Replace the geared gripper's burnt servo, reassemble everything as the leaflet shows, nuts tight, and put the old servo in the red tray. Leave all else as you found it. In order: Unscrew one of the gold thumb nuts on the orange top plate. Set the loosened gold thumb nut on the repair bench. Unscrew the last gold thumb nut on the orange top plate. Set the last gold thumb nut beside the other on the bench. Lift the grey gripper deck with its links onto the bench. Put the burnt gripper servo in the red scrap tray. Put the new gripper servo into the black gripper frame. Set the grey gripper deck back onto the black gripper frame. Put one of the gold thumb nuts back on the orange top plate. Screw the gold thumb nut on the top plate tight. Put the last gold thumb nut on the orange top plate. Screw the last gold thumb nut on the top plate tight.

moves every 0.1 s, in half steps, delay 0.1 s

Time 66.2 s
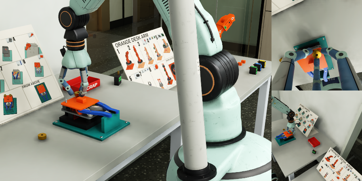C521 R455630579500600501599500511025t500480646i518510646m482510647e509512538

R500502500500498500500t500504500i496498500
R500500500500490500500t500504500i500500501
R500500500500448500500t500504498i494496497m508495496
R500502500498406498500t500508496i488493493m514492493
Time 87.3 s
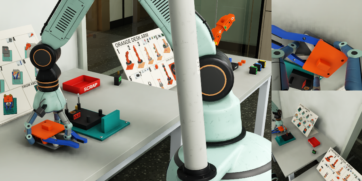C521 R441647529500600500417500556106t500439647i552529647m446531647e496516523

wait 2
Rt500508501i485494500m515494501
Rt500503500i495498500m505498500
Rt500499500i501501500m499500500
Rt500497500i503501500m498501500
Rt500495500i504502500m496502500
Rt500486500i512507500m488507500
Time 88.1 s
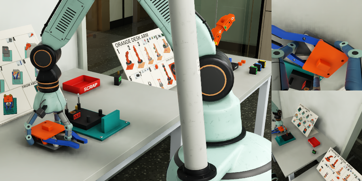C521 R441647529500600500417500556112t500436647i555531647m443532647e496516523

Rt500489500i510507500m490506500
Rm495504500
hold
hold
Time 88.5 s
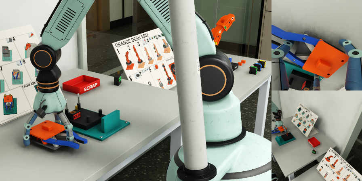C521 R441647529500600500417500556135t500424647i565538647m434538647e496516523

hold
hold
hold
R500472500t500513500i491494500m510494500
R500444502
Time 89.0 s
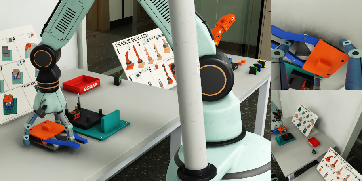C521 R441645529500600500417500556130t500427647i563536647m437537647e497515523

R502440500500506500500i491495500m509495500
R502450500500512500500t500505500i491495500m509495500
R501460506500522500500t500503500i491495500m510494500
R503468510500532498500t500504500i491495500m509494500
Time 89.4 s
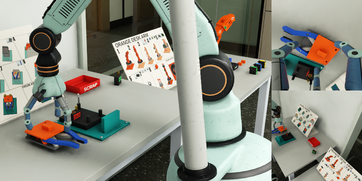C521 R441633529500600500423499564103t500439647i551529647m450529647e505510522

R506474517500534498500t500506500i491495500m509494500
R507476521500534500500t500508500i490494500m510494500
R509480523500536500500t500508500i490494500m510495500
R511484526500536500500t500508500i490494500m510494500
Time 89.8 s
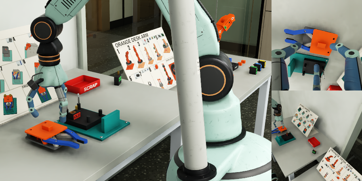C521 R443628533500600500443500582080t500447647i539523647m461522647e508508523

R510486528500536500500t500508500i489494500m511494500
R510488528500536500500t500511500i490494500m510494500
R510490528500534500500t500512500i495497500m505497500
R510490530500534500500t500512500i497498500m503498500
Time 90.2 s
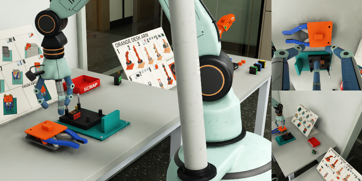C521 R445625540500600500467500595055t500459647i528516647m472516647e511507524

R510492530500536500500t500502499i495497499m504498499
R512492530500536500500t500506498i489494496m511494496
R512492530502536500500t500504499i497498499m503498499
R512494530502534500500t500510498i492496497m508495497
